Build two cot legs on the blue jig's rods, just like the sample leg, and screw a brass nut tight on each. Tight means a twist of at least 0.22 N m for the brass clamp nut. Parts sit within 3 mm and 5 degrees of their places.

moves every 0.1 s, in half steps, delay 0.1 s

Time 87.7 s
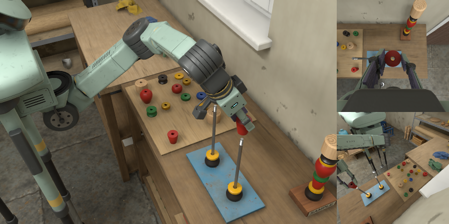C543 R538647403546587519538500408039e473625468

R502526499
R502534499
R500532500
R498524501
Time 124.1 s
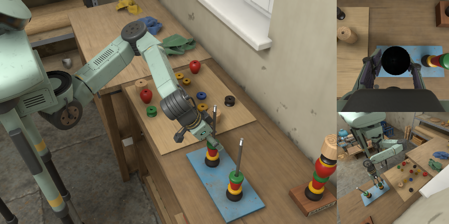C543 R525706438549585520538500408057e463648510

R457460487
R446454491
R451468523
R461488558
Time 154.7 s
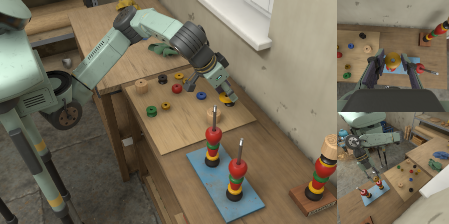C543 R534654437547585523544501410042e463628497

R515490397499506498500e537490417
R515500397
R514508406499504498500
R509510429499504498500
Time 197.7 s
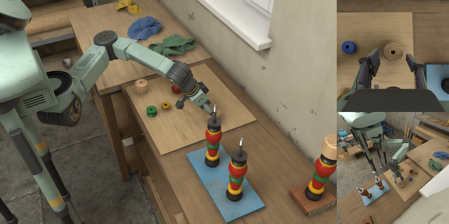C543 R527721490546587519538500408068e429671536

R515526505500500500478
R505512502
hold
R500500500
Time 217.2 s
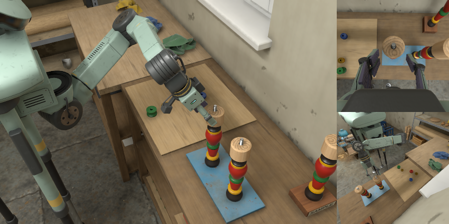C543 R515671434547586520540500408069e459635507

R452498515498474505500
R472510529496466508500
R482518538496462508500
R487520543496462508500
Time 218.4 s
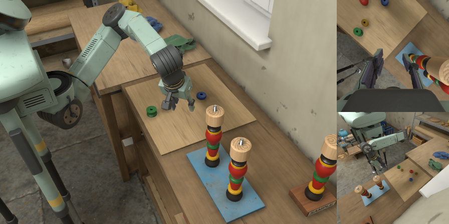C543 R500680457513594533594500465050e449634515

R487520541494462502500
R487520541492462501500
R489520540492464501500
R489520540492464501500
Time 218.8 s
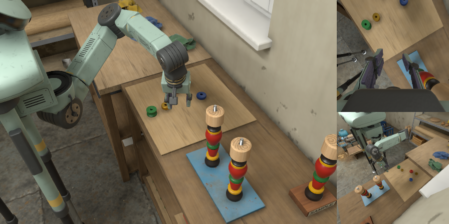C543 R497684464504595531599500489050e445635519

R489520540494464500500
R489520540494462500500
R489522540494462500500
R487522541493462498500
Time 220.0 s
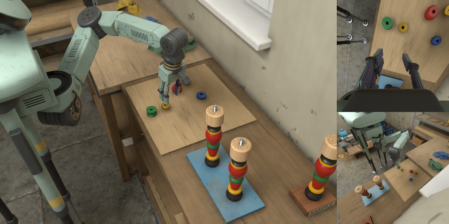C543 R489698490490599511574500567050e421643533

R489520542496462495500
R489520540495462493500
R490520539495464493500
R489520540495464493500
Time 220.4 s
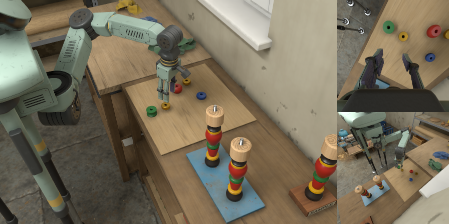C543 R487702499492600505552500585050e412646536

R489520540497462492500
R489520540498462494500
R490522539498464494500
R490532539500466494500
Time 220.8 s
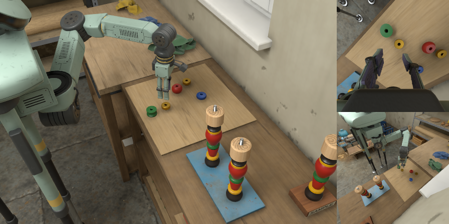C543 R484706508496600501527500596050e403649537

R492540532500470494500
R495544521501480496500
R497538510499492498500
R500522500
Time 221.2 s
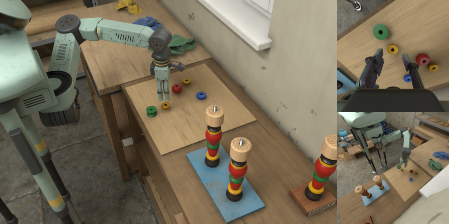C543 R483715513500600500508500600050e396652538

R500508500
hold
hold
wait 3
R500514500
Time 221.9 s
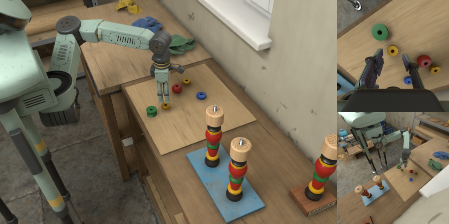C543 R483717513500600500508500600050e396654539

R500532500
R499550498
R499558498
R499548498
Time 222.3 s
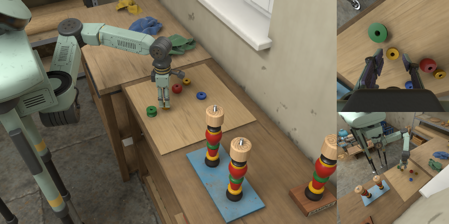C543 R483727513500600500508500600050e397658540

R502528499500500500477
R500514500
hold
hold
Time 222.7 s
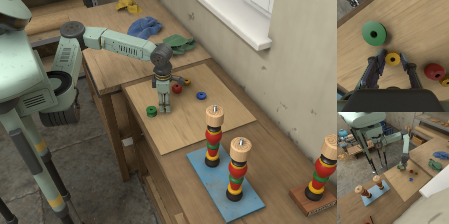C543 R483731513499600500508500600038e397660540

R500500500
hold
hold
hold
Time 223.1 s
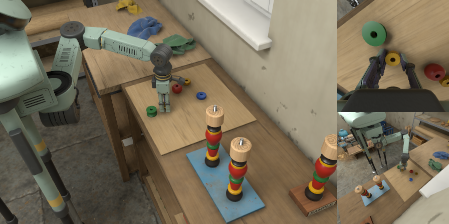C543 R483731513500600500508500600036e397660540

R500484500
R501462497499498498500e495488498
R504432486500492500500e502472495
R509412471500486500500
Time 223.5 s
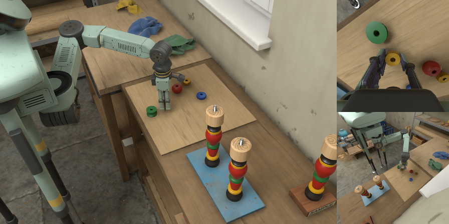C543 R483725513500600500507500600036e396659540

R516416450500476500500
R522424431500466500500
R525432421501462502500
R525434421500462500500e558466484
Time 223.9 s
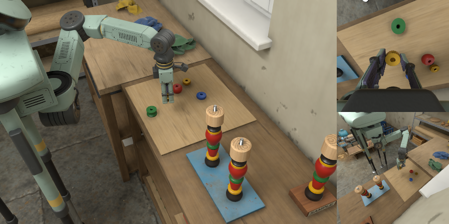C543 R487708501500600500487500599036e402648537

R525434421498462501500e561484487
R526436423498462501500e561476481
R526436423500462500500e566478477
R525436421500462500500e567476472
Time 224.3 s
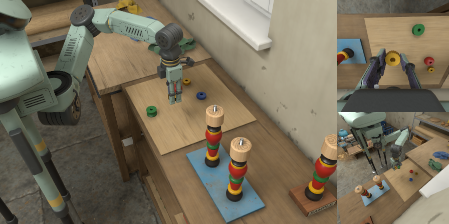C543 R493694484500600500459500591036e415641534

R524438424500462500500e569484472
R524436424500460500500e564474465
R525436421500460500500e564472459
R526436423499462498500e563472455
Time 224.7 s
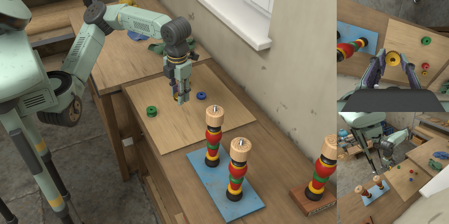C543 R499678466500600500432500573036e433635525

R526434423499462498500e566478452
R524436424498462501500e562478447
R524438424498462501500e562478440
R526438423500462500500e558476435
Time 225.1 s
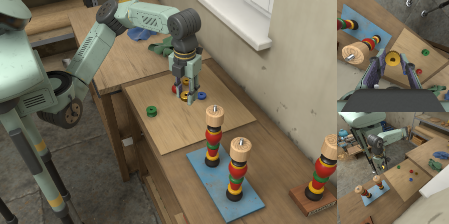C543 R504666451500600500416500554036e444631517

R531444424500462500500e560482430
R535452424499462498500e558486429
R540462427499462498500e546480427
R546468427499462498500e548486420
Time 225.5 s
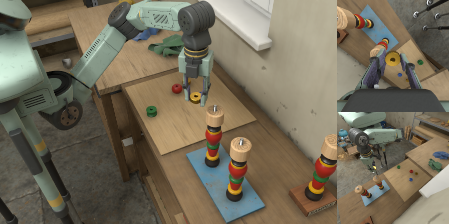C543 R513653433499600500403500525036e460626498

R551476427499462498500e552498418
R557486431499462498500e545498416
R561494432500462500500
R565496431501462497500
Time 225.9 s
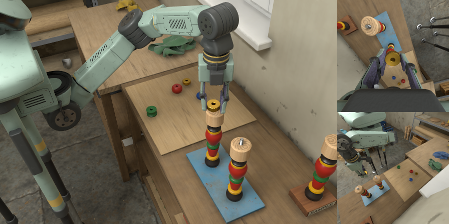C543 R525650418499600500400499496036e470625479

R564500433501464497500
R561500438499466498500
R547500454499474498500
R531500472501484496500
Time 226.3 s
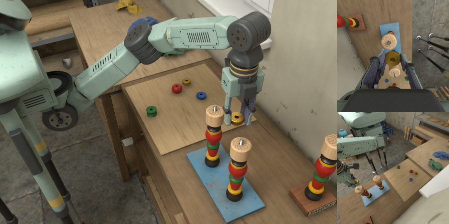C543 R537650405499600500404499472036e476626459

R515500488499492496500
R506502498
R503500501500500500500
hold
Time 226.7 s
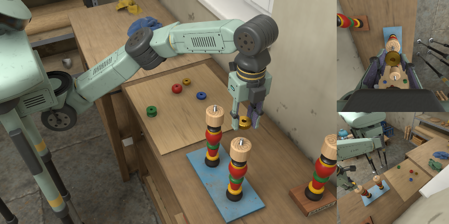C543 R539650404500600500405500469036e476626457

hold
hold
hold
R500510500
R499524498
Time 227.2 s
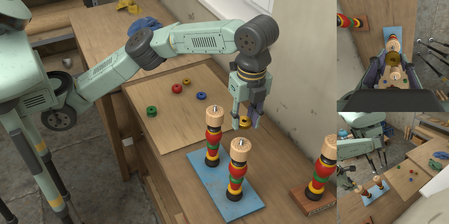C543 R539650403500600500405500469036e476626456

R499540498
R499548498
R499542498
R500528500
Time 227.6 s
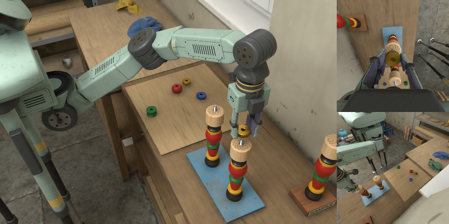C543 R539660403500600500405500469036e478629461

R498516501
R501512502
R500506500
hold
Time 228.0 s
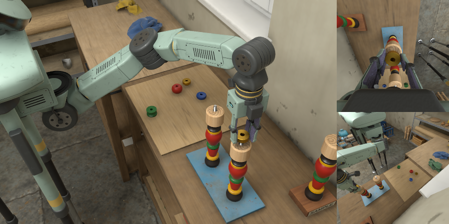C543 R539662403500600500405500469036e478630463

hold
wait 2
R500502500
R500508500
R500510500
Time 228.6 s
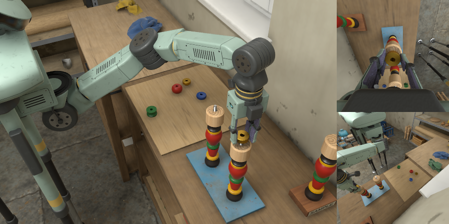C543 R539663403500600500405500469036e478630463

R500510500500506500500
R500506500500542500500
R498502501500580500500
R498502501500600500500
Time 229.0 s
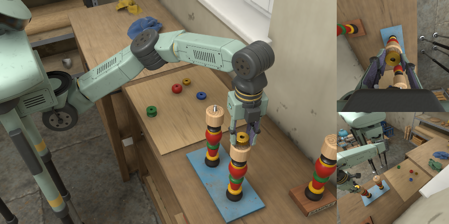C543 R539664403500600500400500499036e479632464

R501502502500608500500
R501502502500614500500
R501502502500614500500
R501502502500610500500
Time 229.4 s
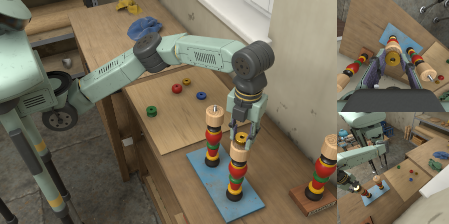C543 R539664403500600500424500565036e480634464

R501502502500610500500
R501502502500612500500
R501502502500610500500
R503502501500612500500
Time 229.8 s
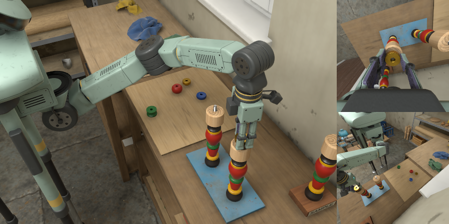C543 R539665403500600500506500600036e481637464

R502502499499612498500
R502502499499612498500
R502502499500612500500
R502502499500614500500
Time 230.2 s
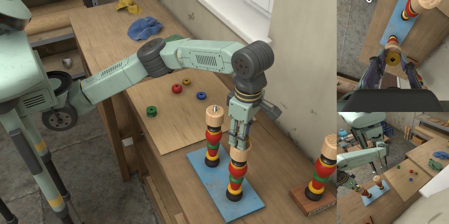C543 R539665403500600500578500562036e482640464

R502502499500610500500e508516497
R502502499500610500500
R502502499500612500500e495494504
R501502497500612500500
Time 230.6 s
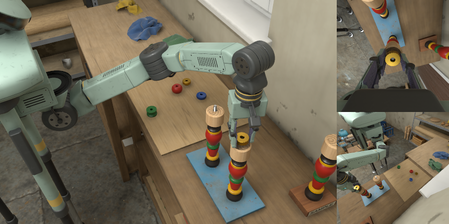C543 R539665403500600500599500485036e483641464

R501502497500612500500
R499502498500614500500
R499502498500612500500
R499502498500612500500e499498503
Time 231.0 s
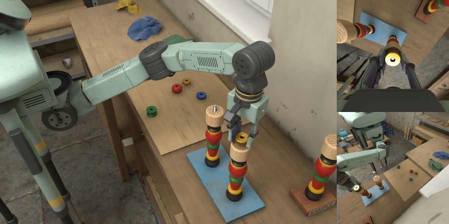C543 R539665403500600500564500423036e483641463

R499502498500614500500e495492504
R499502498500610500500
R499502498500612500500
R499502498500608500500
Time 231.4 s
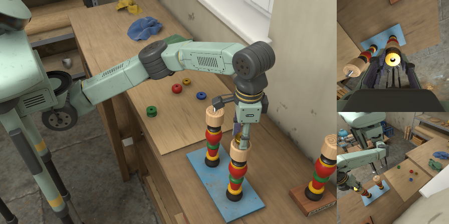C543 R539665403500600500487500401036e483640463

R498502501500600500500
R498502501500558500500
R500502500500522500500
hold
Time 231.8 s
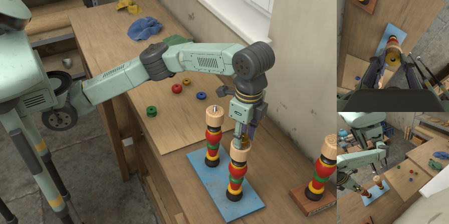C543 R539665403500600500435500424036e484642463

hold
R500502500500500500510
R500500500500494500500
R500500500500468500500
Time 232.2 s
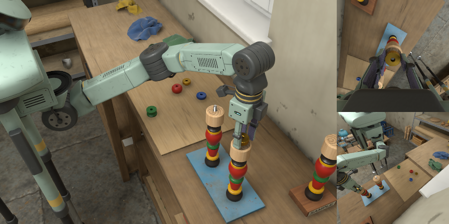C543 R539665403500600500435500424040e484642463

R500498500500440500500
R500500500500414500500
R500500500499396498500
R500500500499390498500
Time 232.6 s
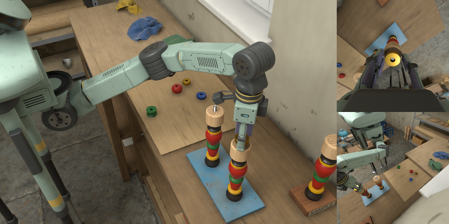C543 R539665403500600500479500402046e483641463

R500498500500388500500
R500500500498388501500
R500500500498388501500
R501500502500390500500
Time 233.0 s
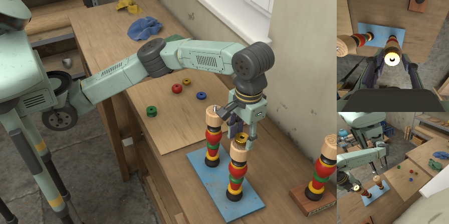C543 R539665403500600500558500419046e482639464

R500498500500388500500
R500500500500390500500
R500500500498390501500
R501500502500388500500
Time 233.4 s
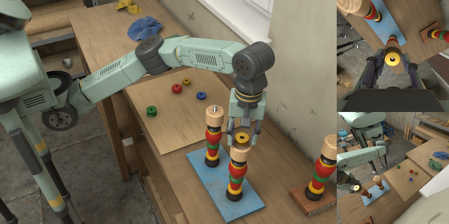C543 R539665403500600500599500489046e481636464

R498500501500390500500
R499500498500390500500
R500500500500390500500
R500500500500388500500
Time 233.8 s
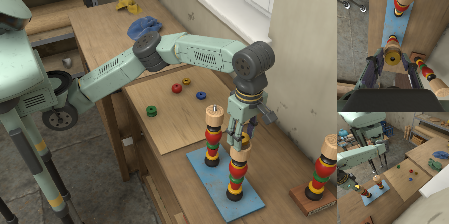C543 R539665403500600500568500573046e479633464

R500500500499388498500
R500498500499386498500
R498500501498388501500
R500500500498390501500e498496501
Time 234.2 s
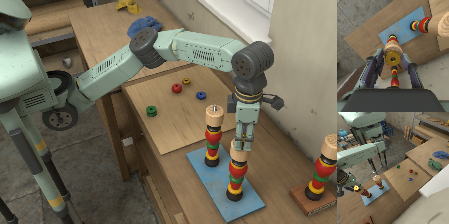C543 R539665403500600500492500600046e477630464

R501500502500390500500e502504499
R500500500500388500500
R500500500500388500500e502502499
R500498500500386500500
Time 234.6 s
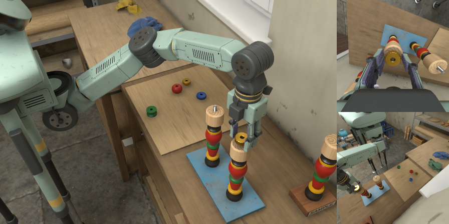C543 R539665403501600500422500562046e477630464

R500502500498388501500
R500500500500390500500
R500500500500390500500
R499498498500404500500
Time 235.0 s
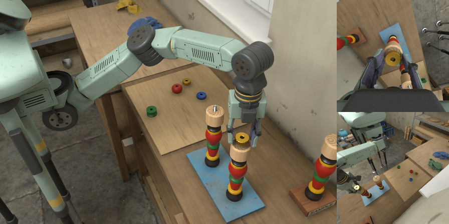C543 R539665403501600500400501495046e476628464

R500500500498424501481
R500500500498456501500
R500502500
hold
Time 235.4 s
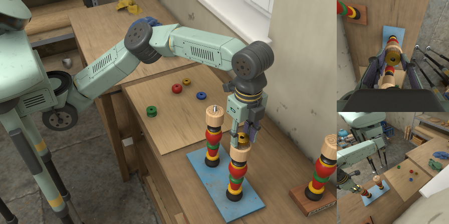C543 R539665403500600500414500450037e475625463

R500502500500506500500
R500502500500528500500
R500502500500556500500
R500502500500584500500
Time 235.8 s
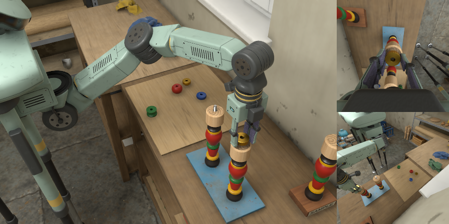C543 R539665403500600500405500469036e476626463

R500502500500602500500
R500502500502612499500
R500502500502612499500
R500502500500614500500
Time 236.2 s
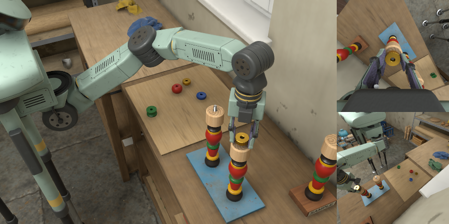C543 R539665403500600500411500545036e478630464

R500502500500612500500
R500502500500612500500
R501502502500612500500
R501502502500612500500
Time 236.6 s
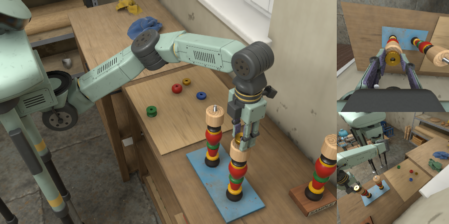C543 R539665403500600500464500593036e479632464

R500502500500612500500
R502502499500612500500
R502502499500610500500
R502502499500610500500
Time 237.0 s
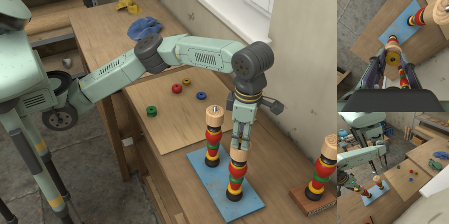C543 R539665403500600500544500590036e480635464

R502502499500614500500
R502502499500612500500
R502502499500612500500
R502502499500612500500
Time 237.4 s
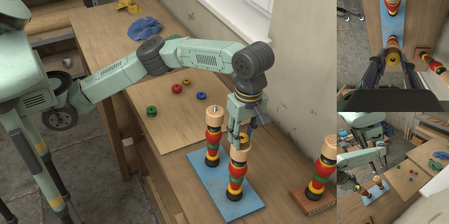C543 R539665403500600500596500529036e482638464

R502502499500614500500
R502502499500610500500
R502502499500610500500
R502502499499614498500
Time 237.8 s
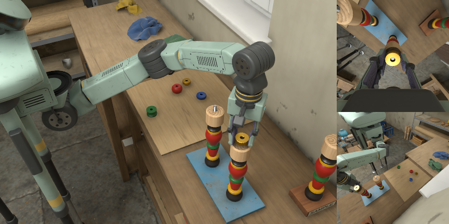C543 R539665403500600500586500448036e483640464

R502502499499612498500
R500502500500612500500e498496501
R500502500500612500500
R500502500499612498500
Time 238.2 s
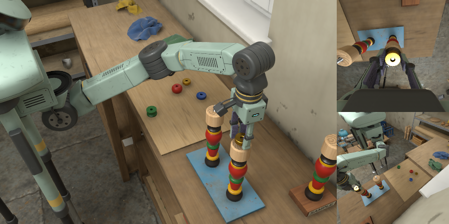C543 R539665403500600500520500402036e483641463

R500502500499610498500
R500502500500592500500
R500502500500572500500
R500502500500540500500
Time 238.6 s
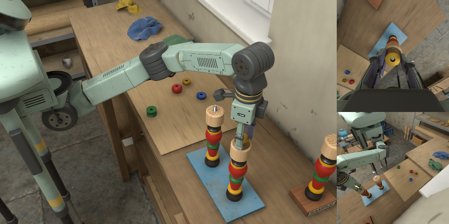C543 R539665403500600500443500418036e484642464

hold
hold
hold
R500502500500500500510
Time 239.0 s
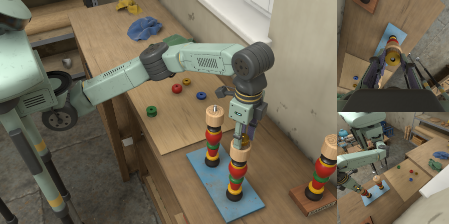C543 R539665403500600500439500421036e484642463

R500500500500496500500
R500500500500472500500
R500498500500444500500
R502500499500416500500
